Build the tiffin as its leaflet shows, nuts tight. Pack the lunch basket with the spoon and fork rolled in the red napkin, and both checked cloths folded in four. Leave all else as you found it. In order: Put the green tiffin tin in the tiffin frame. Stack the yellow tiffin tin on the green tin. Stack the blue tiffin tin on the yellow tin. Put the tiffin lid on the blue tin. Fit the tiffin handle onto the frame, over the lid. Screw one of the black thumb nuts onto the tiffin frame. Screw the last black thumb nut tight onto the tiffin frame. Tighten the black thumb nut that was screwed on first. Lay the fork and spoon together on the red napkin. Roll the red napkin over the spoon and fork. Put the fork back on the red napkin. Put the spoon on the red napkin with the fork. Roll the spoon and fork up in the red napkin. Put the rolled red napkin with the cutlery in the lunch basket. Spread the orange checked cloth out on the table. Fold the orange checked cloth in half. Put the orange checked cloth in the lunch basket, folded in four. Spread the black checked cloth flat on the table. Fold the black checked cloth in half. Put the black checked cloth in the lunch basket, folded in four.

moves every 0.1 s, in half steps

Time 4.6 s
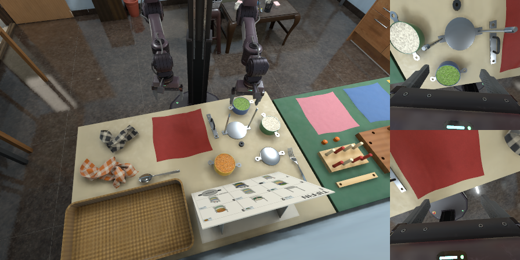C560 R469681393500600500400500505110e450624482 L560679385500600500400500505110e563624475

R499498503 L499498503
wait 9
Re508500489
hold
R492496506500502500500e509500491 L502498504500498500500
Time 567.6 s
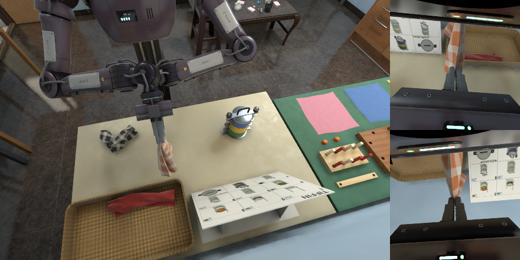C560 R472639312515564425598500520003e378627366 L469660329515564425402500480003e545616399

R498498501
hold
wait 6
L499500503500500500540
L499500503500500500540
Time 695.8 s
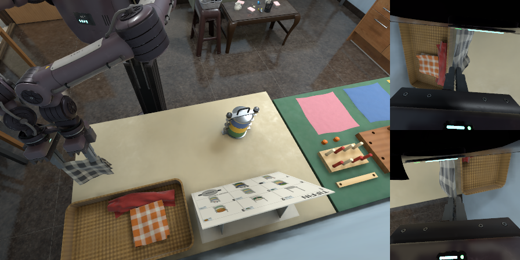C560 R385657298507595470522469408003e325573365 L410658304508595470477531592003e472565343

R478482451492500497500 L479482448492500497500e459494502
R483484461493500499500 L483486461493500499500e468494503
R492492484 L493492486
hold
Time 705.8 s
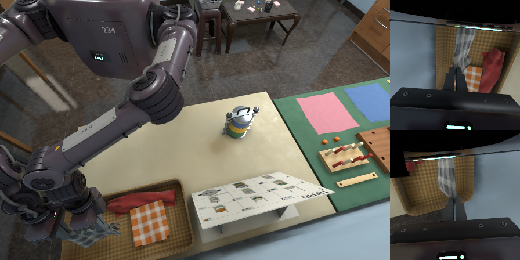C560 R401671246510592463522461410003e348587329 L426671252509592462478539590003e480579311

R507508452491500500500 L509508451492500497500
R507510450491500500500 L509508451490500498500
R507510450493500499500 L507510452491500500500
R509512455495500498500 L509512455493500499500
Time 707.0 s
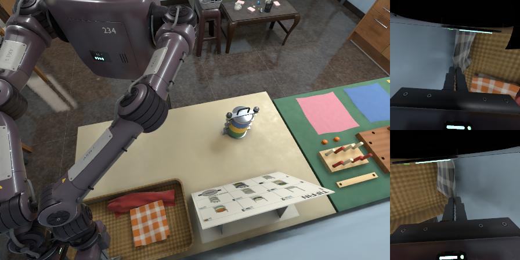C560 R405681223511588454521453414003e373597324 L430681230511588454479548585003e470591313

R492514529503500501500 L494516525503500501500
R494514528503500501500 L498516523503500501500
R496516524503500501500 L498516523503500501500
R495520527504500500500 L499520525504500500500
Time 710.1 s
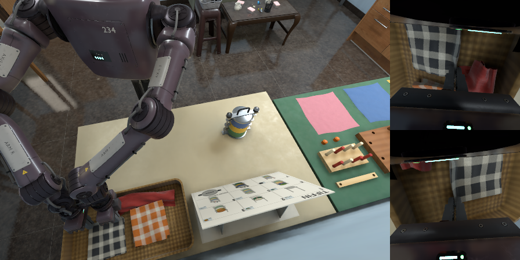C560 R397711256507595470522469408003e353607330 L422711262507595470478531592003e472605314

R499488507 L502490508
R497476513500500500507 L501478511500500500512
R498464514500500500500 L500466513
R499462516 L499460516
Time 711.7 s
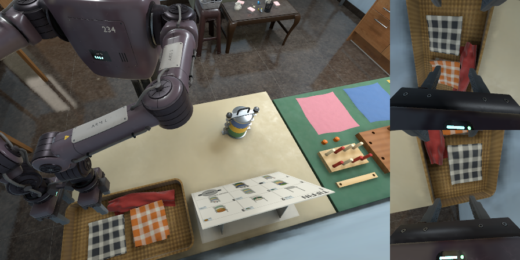C560 R394674265506597475523474406060e340588333 L423674272506596474478526594060e486583310

R500496504500500500540 L500496504501500502540
R496484515503500501540 L504484518503500501540e498480501
R490472525504500500540e491482504 L508474530503500501540e504462503
R488468530504500500540 L509468536503500501540e506460504
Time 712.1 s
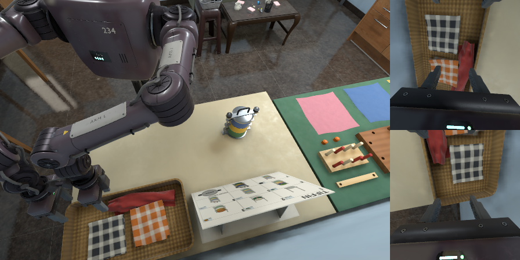C560 R393671267506597477523476406070e338585334 L424671275506597476478525594060e487579311

R486468531503500501540 L511468537505500502540e509460505
R488470530505500502500 L511470535505500502536e510460506
R488472526 L511472530505500502500e505466506
R495482516503500501500 L507482519e500478504
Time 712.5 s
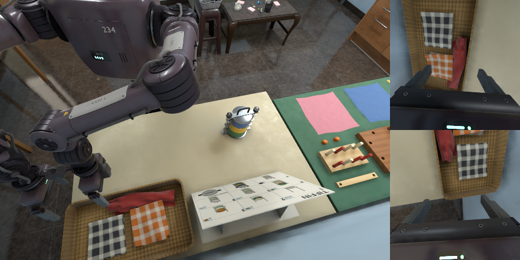C560 R390664273505598480523479405110e334582337 L426664282504598479477521595105e490570312

hold
hold
hold
hold
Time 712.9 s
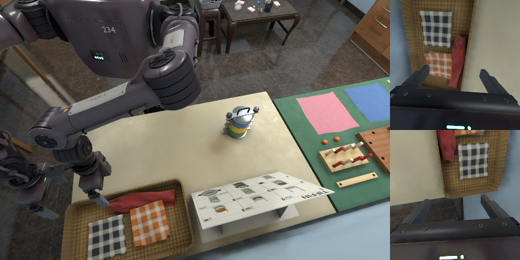C560 R389664274505598480523480405110e334581337 L426664282505598480477521595110e490568312

L502498504
hold
hold
R501498502
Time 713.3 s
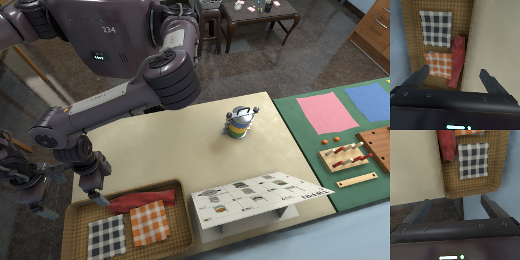C560 R390664274505598480523480405110e334581337 L426664283504598480477521595110e490568312

B499500500
B492497500
B478492500
B464486500
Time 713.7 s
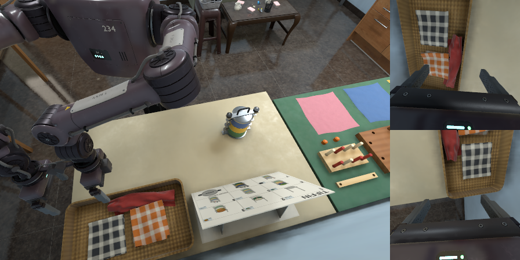C560 R389665279505598481523480405110e333581342 L425665287504598481477520595110e489568317

B454483500
B450481500
B452482500
B460485500
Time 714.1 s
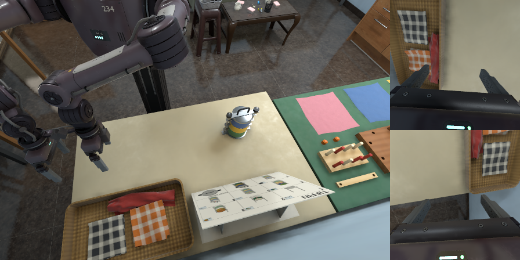C560 R382663304505598479523479405110e327581364 L419663313505598479477521595110e483568338

B472490500
B488496500
hold
hold
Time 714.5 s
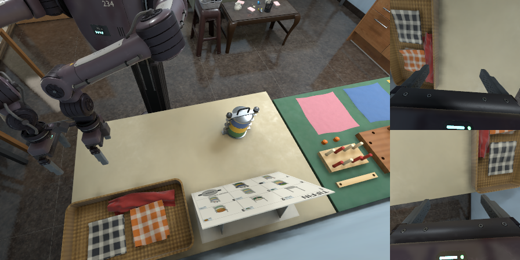C560 R381664307505598480523480405110e326581371 L418664316504598480477521595110e481569346

hold
hold
hold
hold
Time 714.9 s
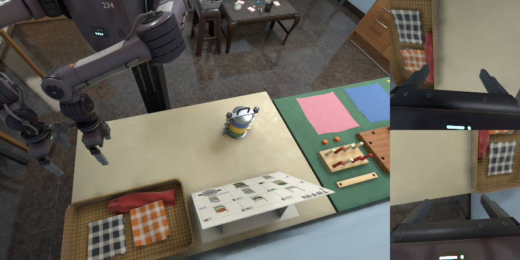C560 R381663308505598480523479405110e325581371 L418664317504598480477521595110e482568346

hold
hold
hold
hold
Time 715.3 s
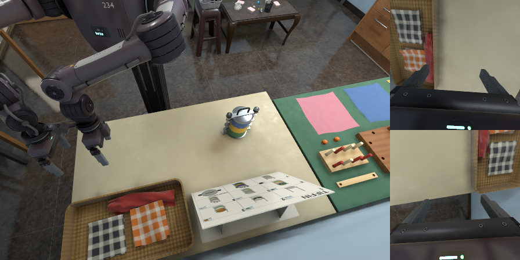C560 R381664307505598480523480405110e326581371 L418664316504598480477521595110e481569346

hold
hold
hold
hold
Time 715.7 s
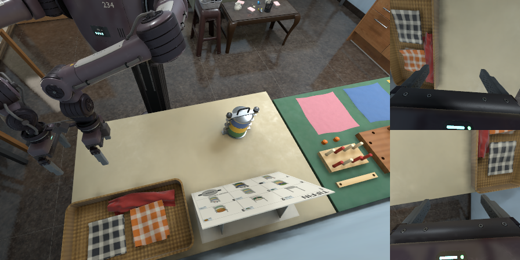C560 R381664308505598480523479405110e325581371 L418664316504598480477521595110e481568346

hold
hold
hold
hold
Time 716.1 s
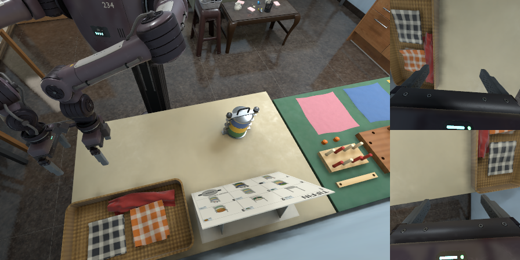C560 R381664307505598480523480405110e325581371 L418664316504598480477521595110e481568346

hold
hold
hold
hold
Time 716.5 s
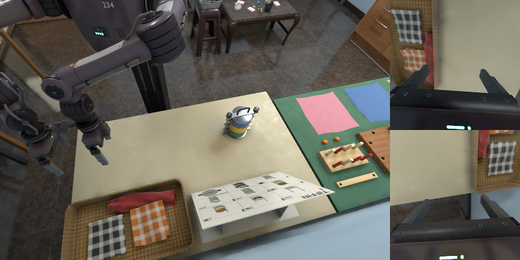C560 R381664307505598480523480405110e325581371 L418664316504598480477521595110e481568346

done
